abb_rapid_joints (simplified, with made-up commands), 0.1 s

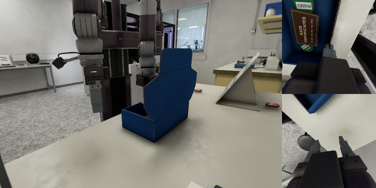R joints 23 36 45 88 1 11 -99, 379 -324 127, 0 0 -100, 97 -26 0, 64. L joints -45 55 32 83 0 10 -34, 327 -74 68, 0 0 -100, -98 -21 0, 3. Torso joints 845. Base. Camera 809 -464 283, -77 57 -28, 59 80 -2
T_ROB_R: MoveAbsJ [22.9,35.7,44.9,87.6,0.7,11.4,-98.6], v10, fine, tool0;
T_ROB_R: g_MoveTo 64.2;
T_ROB_L: MoveAbsJ [-44.5,55.5,31.6,82.6,0.2,10.5,-33.8], v10, fine, tool0;
T_ROB_L: g_MoveTo 2.6;
Set_torso [845.4];
Set_base [0.0,0.0,0.0];

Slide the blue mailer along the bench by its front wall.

T_ROB_R: MoveAbsJ [22.8,35.7,44.9,87.6,0.6,11.4,-98.5], v10, fine, tool0;
T_ROB_L: MoveAbsJ [-40.3,55.1,32.0,83.0,-1.1,9.9,-39.4], v200, fine, tool0;
T_ROB_L: g_MoveTo 0.1;
Set_base [0.2,-0.1,0.0];
